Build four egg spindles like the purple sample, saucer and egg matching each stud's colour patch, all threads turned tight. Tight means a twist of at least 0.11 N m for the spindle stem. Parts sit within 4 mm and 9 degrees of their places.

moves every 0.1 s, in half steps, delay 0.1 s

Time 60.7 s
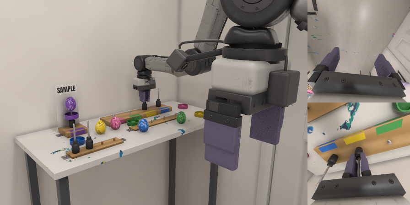C514 R489582574501600500431501428013e545527515 L529536330499600500573501569094e604489296

R500500500499382501500
R500500500499382501500
R500500500500382500500e533480546
R501500501500380500500
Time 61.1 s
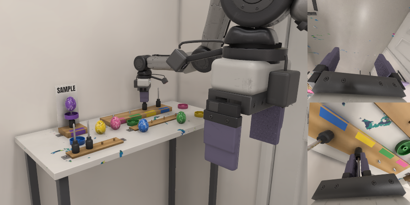C514 R489582574500600500512500401013e554523526 L529536330499600500573501569094e604489296

R499498501499380501500
R500498503499382501500e523472546
R500500500500382500500
R500500497500382500500
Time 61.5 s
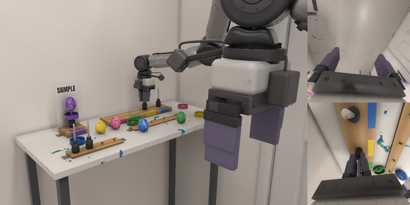C514 R489582574500600500579500439013e558518534 L529536330499600500573501569094e604489296

R500498500500390500487
R500498503499430501500
R500500500499474501500
hold
